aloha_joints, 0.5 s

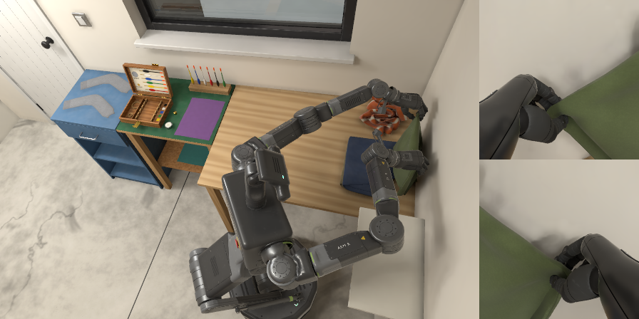R joints 105 5 -99 77 39 -84 100, 654 19 224, 43 -5 -90, 85 -33 42, 3, tips 17 42 122, 23 60 125, 4 60 125, -13 54 121, -28 56 109. L joints 86 22 -47 34 86 -51 -38, 780 218 223, 35 -24 -91, -75 50 -42, 2, tips 17 -43 122, 21 -62 126, 3 -59 125, -12 -53 122, -28 -55 109. Torso joints 248. Base. Camera -21 -485 1401, 3 55 -83, 95 -28 -15
[1.508, 0.386, -0.814, 0.598, 1.493, -0.893, -0.661, 0.02, 0.017, -0.043, 0.122, 0.021, -0.062, 0.126, 0.003, -0.059, 0.125, -0.012, -0.053, 0.122, -0.028, -0.055, 0.109, 1.833, 0.087, -1.730, 1.350, 0.687, -1.469, 1.747, 0.03, 0.017, 0.042, 0.122, 0.023, 0.060, 0.125, 0.004, 0.060, 0.125, -0.013, 0.054, 0.121, -0.028, 0.056, 0.109, 0.248, 0.000, 0.000, 0.000]

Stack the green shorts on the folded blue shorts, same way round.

[1.486, 0.391, -0.809, 0.610, 1.494, -0.883, -0.666, 0.00, 0.020, -0.070, 0.108, 0.020, -0.040, 0.118, 0.004, -0.049, 0.121, -0.012, -0.053, 0.122, -0.028, -0.055, 0.109, 1.817, 0.087, -1.736, 1.355, 0.672, -1.467, 1.760, 0.00, 0.019, 0.069, 0.108, 0.020, 0.042, 0.118, 0.004, 0.050, 0.121, -0.013, 0.054, 0.121, -0.028, 0.057, 0.109, 0.248, 0.000, 0.000, 0.000]
